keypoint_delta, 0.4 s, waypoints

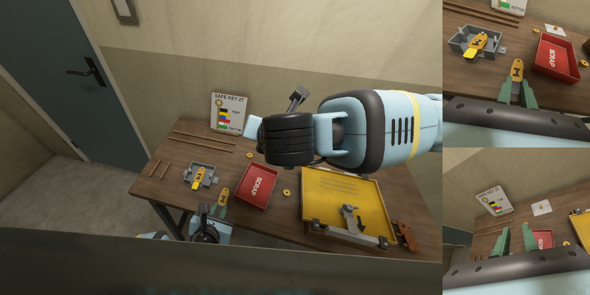R 108 320 338, 5 65 76, 95 19 -23, 26. L -4 556 227, 25 54 80, 96 0 -29, 19. Base. Camera 1421, 0 75 66, 100 0 0

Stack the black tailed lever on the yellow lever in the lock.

R500500500 L500484500482500506517500495 B500500500
